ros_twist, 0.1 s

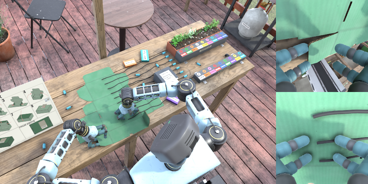R 479 -25 -1, 0 0 -100, 1 -100 0, 39, tips 19 -27 112, 19 28 112, -19 28 112, -19 -27 112. L 394 166 20, -23 -54 -81, 17 -84 51, 40, tips 19 28 112, 19 -29 113, -19 -29 113, -19 28 112. Base. Camera -77 274 1171, 48 -31 -82, -46 -88 7

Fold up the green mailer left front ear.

right_twist: {linear: {x: 0.000, y: 0.000, z: 0.000}, angular: {x: 0.00, y: 0.00, z: 0.00}}
right_gripper: {position: 0.044}
right_thumb: {thumb_x: 0.000, thumb_y: 0.000, thumb_z: 0.000}
right_index: {index_x: 0.000, index_y: 0.000, index_z: 0.000}
right_middle: {middle_x: 0.000, middle_y: 0.000, middle_z: 0.000}
right_ring: {ring_x: 0.000, ring_y: -0.018, ring_z: 0.004}
left_twist: {linear: {x: 0.000, y: 0.000, z: 0.000}, angular: {x: 0.00, y: 0.00, z: 0.00}}
left_gripper: {position: 0.039}
left_thumb: {thumb_x: 0.000, thumb_y: 0.000, thumb_z: 0.000}
left_index: {index_x: 0.000, index_y: 0.000, index_z: 0.000}
left_middle: {middle_x: 0.000, middle_y: 0.000, middle_z: 0.000}
left_ring: {ring_x: 0.000, ring_y: 0.000, ring_z: 0.000}
cmd_vel: {linear: {x: 0.000, y: 0.000}, angular: {z: 0.00}}
